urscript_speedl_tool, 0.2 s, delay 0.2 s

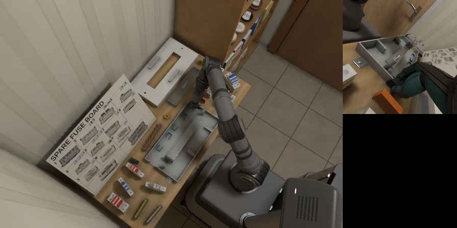R 146 1266 547, 0 100 -4, -55 -3 -83, 7, tips 13 29 104, 19 49 105, 5 48 105. Base. Camera 1290, 2 93 37, 100 -3 0

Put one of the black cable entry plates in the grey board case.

speedl(in_tool([0.000, 0.000, 0.000, 0.00, 0.00, 0.00]), a=5)
rq_move(224)
set_thumb([0.000, -0.011, 0.000])
set_index([-0.002, 0.013, -0.004])
set_middle([0.001, 0.016, 0.000])
set_base([0.000, 0.000, 0.00])
